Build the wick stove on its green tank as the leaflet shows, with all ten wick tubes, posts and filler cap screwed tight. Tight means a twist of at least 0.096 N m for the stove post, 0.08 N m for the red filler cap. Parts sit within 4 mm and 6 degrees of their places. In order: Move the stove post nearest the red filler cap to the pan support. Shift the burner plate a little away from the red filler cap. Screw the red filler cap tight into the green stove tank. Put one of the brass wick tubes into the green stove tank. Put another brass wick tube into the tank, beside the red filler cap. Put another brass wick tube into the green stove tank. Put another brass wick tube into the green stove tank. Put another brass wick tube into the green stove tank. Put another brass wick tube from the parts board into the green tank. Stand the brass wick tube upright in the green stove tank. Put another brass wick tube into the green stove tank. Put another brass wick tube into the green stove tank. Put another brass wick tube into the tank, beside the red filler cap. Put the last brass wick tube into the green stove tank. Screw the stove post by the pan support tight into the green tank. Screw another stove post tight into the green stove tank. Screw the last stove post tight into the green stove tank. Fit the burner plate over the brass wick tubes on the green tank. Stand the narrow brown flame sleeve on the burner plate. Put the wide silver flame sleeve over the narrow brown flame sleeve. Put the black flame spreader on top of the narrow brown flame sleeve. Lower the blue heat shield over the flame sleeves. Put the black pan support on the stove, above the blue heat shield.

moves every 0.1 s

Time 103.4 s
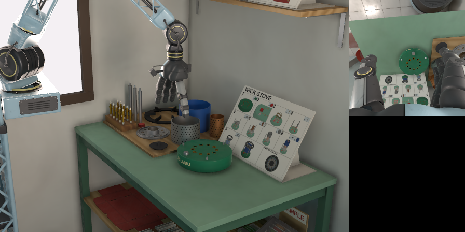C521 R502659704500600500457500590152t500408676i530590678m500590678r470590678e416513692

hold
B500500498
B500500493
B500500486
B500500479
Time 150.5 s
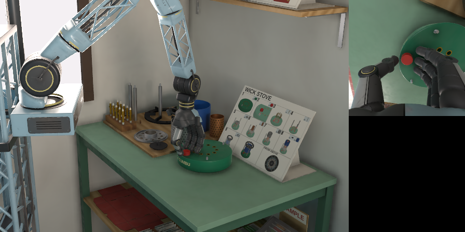C521 R514713723500600500561500579041t500467676i530531678m500531678r470531678e480538690

R499500500500447501500
R500500499500447501500
R501500499500448500500
R500500500500450500500e509510471
R500500500500451500500
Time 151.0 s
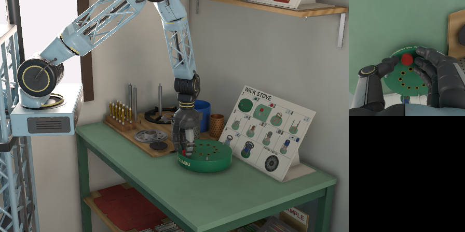C521 R514713723500600499467500594041t500467676i530531678m500531678r470531678e485542675

R500500500501451500500
R500500500501452500500
R500500500500454500500
R500501500500455500500
R500501500500455500500e507514477
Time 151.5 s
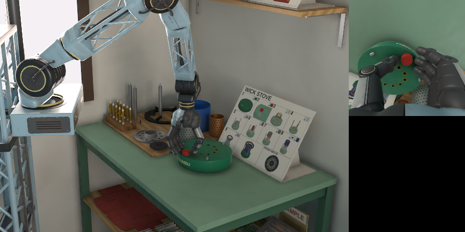C521 R514713723500600500406500533041t500467676i530531678m500531678r470531678e489548662

R500500500500456500500t500501500i500499501m500498500r500498500
R500500499500457500500t500505500i500496501m500494500r500495500
R500500500500457500500r500495500
R500500500500467500500t500505500i500494500m500494500r500495500
R500501500500485500500t500505500i500495500r500496500
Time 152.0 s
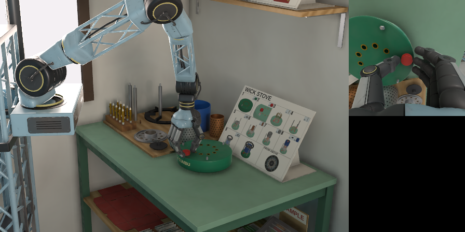C521 R514713723500600499409500458031t500471676i530527678m500525678r470526678e492555652

R499501501501506500500t500503499i500498499m500498499r500498499
R499501501501527500500t500509497i500496498m500495498r500495498e498494507
R499500500500540500500t500517494i500492497m500490497r500492497
R499500500500544500500t500524490i500488496m500486495r500489496
R499500500500545500500i500491497m500486495r500491497e495488519
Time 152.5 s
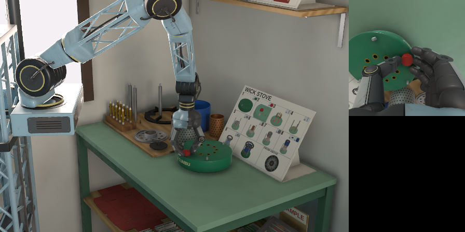C521 R514713723500600500400500505026t500476675i530517675m500525678r470517675e490551657

R498500500500545500500t500523491i500493498m500482495r500493498
R498499500500545500500m500481494
R497499501500546501500i500497500m500479494r500497500
R498499501500547501500
R498500502500548500500i500498500m500478493r500498500e493489525
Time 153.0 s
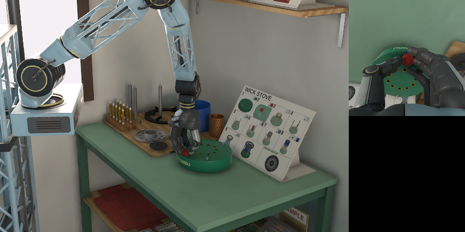C521 R514713723500600500438499579025t500478674i530510674m500527679r470509674e487545668

R498500502500548500500t500521492m500477493
R499499502500549500500
R499500502500550500500
R500500503500550500500t500521491i500499500m500475492r500499500
R500501503500550500500
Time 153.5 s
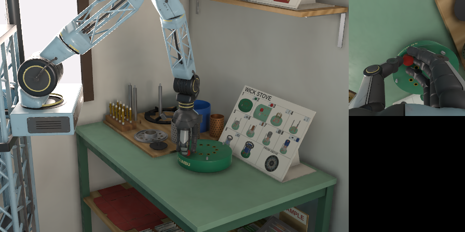C521 R513713723500600500525500597025t500479674i530508674m500527679r470508673e482539682

R501501502500551500500
R502501502500551500500t500518493m500479493
R502502501500550500500t500508498m500489497
R501503502500550500500t500499500m500501500
R500503503500536500500t500498500i500501500r500501500
